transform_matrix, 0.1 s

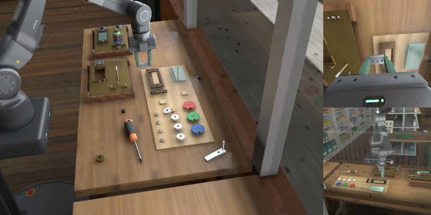R 577 201 68, 0 0 -100, 100 2 0, 39. Base. Camera 480 -1080 815, 10 79 -61, 99 -16 -4
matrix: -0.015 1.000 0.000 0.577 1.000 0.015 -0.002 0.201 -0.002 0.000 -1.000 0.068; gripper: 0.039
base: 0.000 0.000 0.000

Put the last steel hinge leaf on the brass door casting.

matrix: -0.009 1.000 -0.001 0.543 1.000 0.009 -0.004 0.241 -0.004 -0.001 -1.000 0.068; gripper: 0.033
